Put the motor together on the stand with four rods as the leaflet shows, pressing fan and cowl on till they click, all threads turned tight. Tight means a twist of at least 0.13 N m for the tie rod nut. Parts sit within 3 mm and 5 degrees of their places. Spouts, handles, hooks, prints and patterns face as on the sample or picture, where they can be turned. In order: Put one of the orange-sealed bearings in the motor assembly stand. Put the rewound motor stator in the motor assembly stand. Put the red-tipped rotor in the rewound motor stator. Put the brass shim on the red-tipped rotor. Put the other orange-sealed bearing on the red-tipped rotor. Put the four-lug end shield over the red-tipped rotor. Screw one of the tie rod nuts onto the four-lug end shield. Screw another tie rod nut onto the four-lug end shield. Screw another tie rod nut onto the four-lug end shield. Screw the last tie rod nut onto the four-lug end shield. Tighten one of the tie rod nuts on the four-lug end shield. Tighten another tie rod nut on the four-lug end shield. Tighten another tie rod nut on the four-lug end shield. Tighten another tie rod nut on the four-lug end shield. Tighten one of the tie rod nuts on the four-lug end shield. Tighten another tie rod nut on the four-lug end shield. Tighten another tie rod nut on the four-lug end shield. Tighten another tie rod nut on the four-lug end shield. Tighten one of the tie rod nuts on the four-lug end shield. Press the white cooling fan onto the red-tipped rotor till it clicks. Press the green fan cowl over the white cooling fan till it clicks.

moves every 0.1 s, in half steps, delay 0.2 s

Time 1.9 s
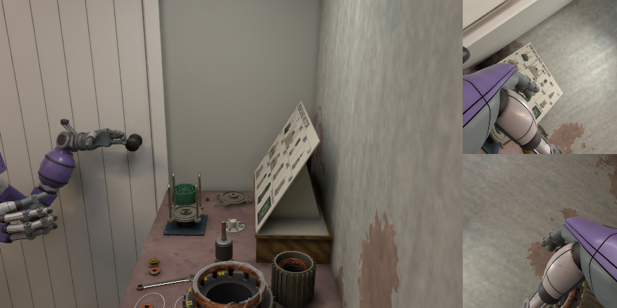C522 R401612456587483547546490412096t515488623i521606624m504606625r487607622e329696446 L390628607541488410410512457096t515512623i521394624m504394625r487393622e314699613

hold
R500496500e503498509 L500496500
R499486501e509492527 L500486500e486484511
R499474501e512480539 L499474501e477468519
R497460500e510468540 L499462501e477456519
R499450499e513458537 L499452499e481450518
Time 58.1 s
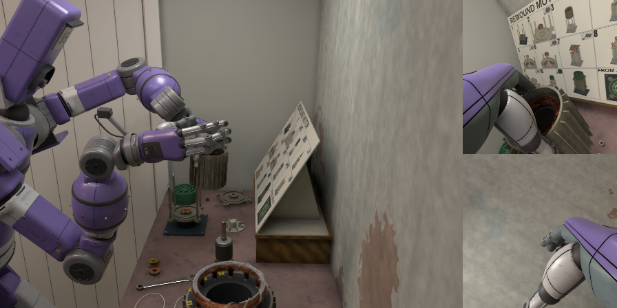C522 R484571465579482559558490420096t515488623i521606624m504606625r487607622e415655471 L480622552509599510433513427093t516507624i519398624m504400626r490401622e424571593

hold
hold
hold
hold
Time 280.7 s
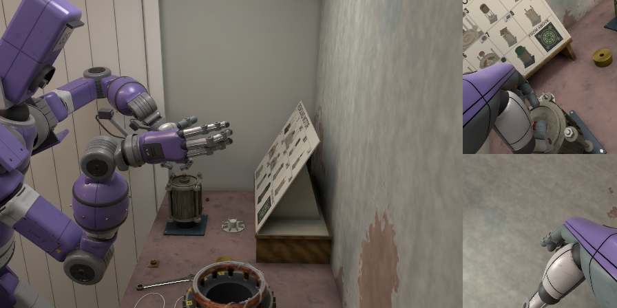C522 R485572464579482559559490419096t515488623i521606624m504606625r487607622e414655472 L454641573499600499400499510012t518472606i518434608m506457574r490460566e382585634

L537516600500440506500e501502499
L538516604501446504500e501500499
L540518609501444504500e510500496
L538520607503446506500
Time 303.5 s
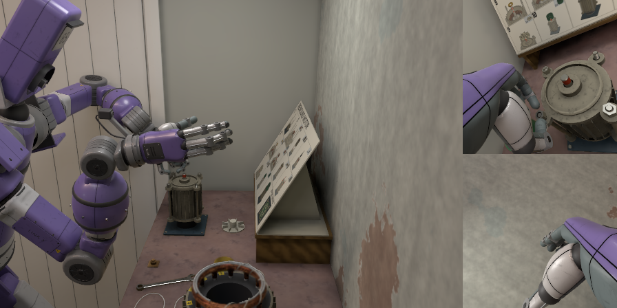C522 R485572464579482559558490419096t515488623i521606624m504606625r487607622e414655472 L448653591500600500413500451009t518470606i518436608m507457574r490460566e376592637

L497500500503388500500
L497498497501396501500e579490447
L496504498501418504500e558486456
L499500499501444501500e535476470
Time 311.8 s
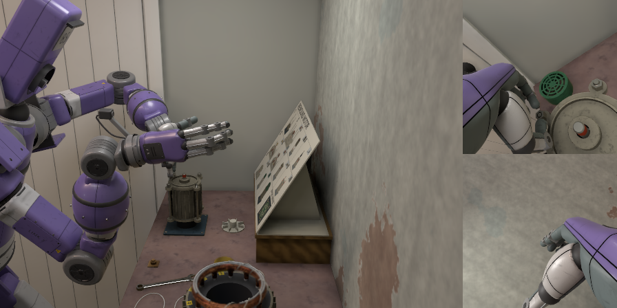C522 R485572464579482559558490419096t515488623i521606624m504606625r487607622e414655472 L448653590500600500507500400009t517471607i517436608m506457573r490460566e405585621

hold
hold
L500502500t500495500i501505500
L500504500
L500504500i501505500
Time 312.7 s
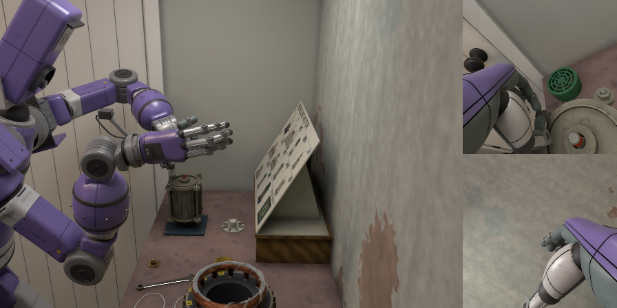C522 R485572464579482559559490420096t515488623i521606624m504606625r487607622e414655471 L448653590500600500519500402002t517466607i518441608m506457573r490460566e407584619

L500502500500546500500t501494497i501505496m500500497r500500497e480492516
L501500501500574500500t500492496i501507496
L501498501500596500500t500494498m500500497r500500497e439494544
L501498501500606500500t500494498i501508497m500500497r500500497
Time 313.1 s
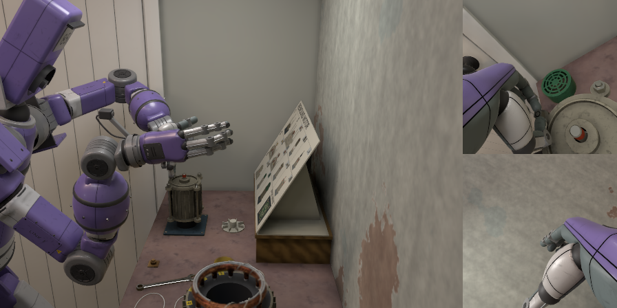C522 R485572464579483559559490420096t515488623i521606624m504606625r487607622e415655471 L448654590500600500502500400002t518467606i519443607m506457573r490460565e405584621

L503498500500608500500m500500497
L503500500499608501500t501493497m500500497r500500497
L501500499500610500500i502508496m500500497r500499497
L501500499499602499500
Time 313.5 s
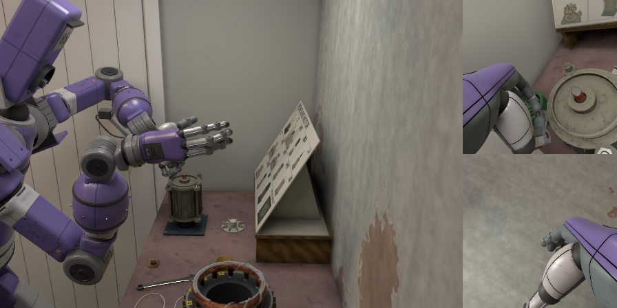C522 R485572464579482559559490420096t515488623i521606624m504606625r487607622e414655471 L448654591500600500434500425001t518466606i518443608m506457569r490460561e390585631

L501500499500600500500m500500497r500499498
L501500499499592501500
L500500497499586501500
L500500497500580500500m500499499r500499499
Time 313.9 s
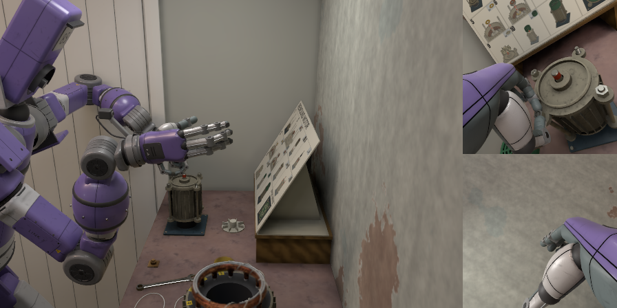C522 R485572464579483559559490420096t515488623i521606624m504606625r487607622e414655471 L449654591499600501400499494001t518466606i520443608m506457565r490459558e369592639

L500502497500580500500
L500502497500578500500
L500502497500584500500
L500502497500590500500
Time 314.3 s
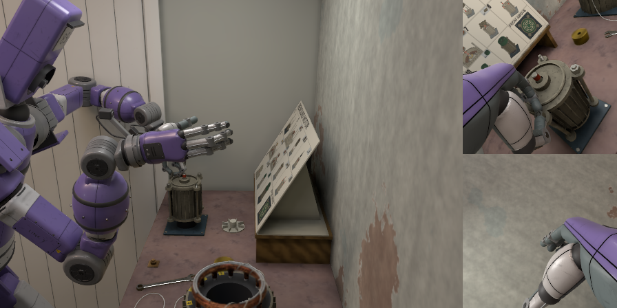C522 R485572464579483559559490420096t515488623i521606624m504606625r487607622e414655471 L449654590499600500415499552001t518466606i520443608m506456563r490458556e365593639

L499502496500594500500
L499502496501602501500e580488477
L499500496501608501500
L497500497501610501500e596490459
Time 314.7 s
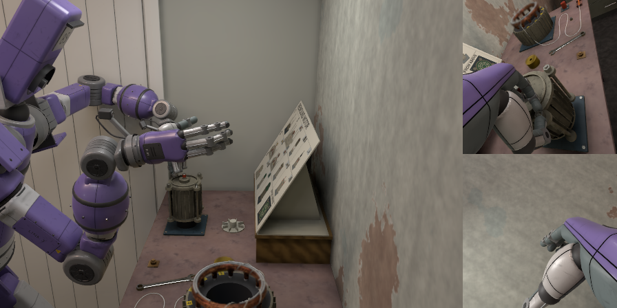C522 R485572464579483559559490419096t515488623i521606624m504606625r487607622e414655472 L449654590500600500463500593001t518466606i520443608m506456563r490458556e376592637

L497500497500608500500
L497500497500608500500e582490450
L496500498501612501500
L496500498503608500500
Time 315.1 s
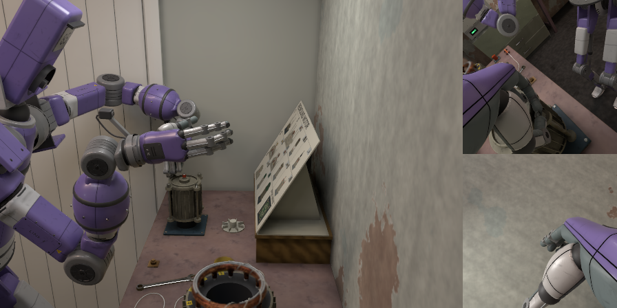C522 R485572464579483559558490419096t515488623i521606624m504606625r487607622e414655472 L449654589500600500540500592001t518466606i520443608m506456563r490458556e394590629

L497500500503610500500e549492456
L496500501501608499500
L496500501503604500500e529486470
L499500501503586500500
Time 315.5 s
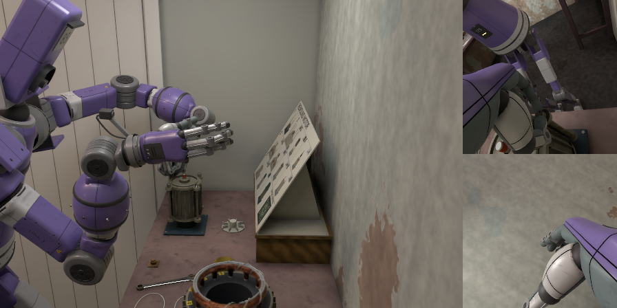C522 R485572464579483559558490419096t515488623i521606624m504606625r487607622e414655472 L448654589500600499594500534001t518466607i520444608m506456563r490458556e408589619

L499498501501560499500
L499498501501532499500
hold
L500500500501502499500
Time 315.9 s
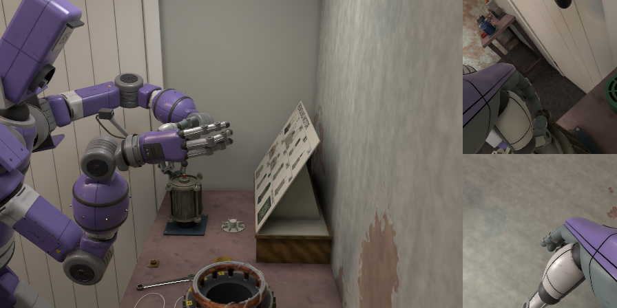C522 R485572464579482559559490420096t515488623i521606624m504606625r487607622e414655472 L448654589499600499596500472001t518466607i520444608m506456563r490458556e412587615

hold
Lt500495498i500506497r500499500
L501498501t500498499i500502499r500499500
L500496500t500501500i500499500r500501500
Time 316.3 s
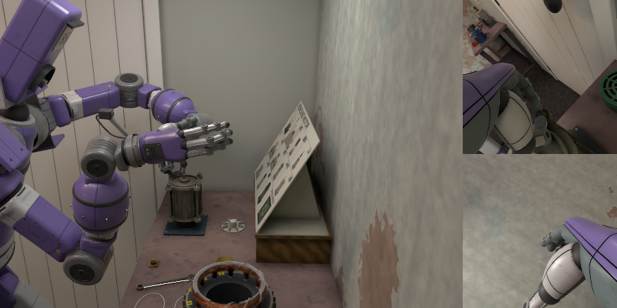C522 R485572464579482559559490420096t515488623i521606624m504606625r487607622e414655472 L448654589499600500595501467001t518466607i520444608m506456563r490458556e412587615

L500494500t500502500r500501500
L500494500500494500500t500503500i500498500
L500496500500474500500t500503500i500497499
L501500499500450500500t500503500i500494500m500500502r500500502e494498506
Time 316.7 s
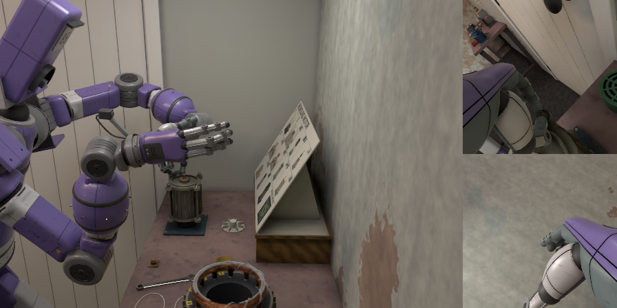C522 R485572464579482559559490420096t515488623i521606624m504606625r487607622e414655471 L448653589500600500595500467003t518468607i519442608m506456563r490458556e412587615

L503502500500422500500t500501500i499495500m500500506r500501505
L503500500500402500500r500501505
L503500500500392500500i499499500m500500506r500501506e462510536
L503500500500392500500t499499500m500500505r500501505
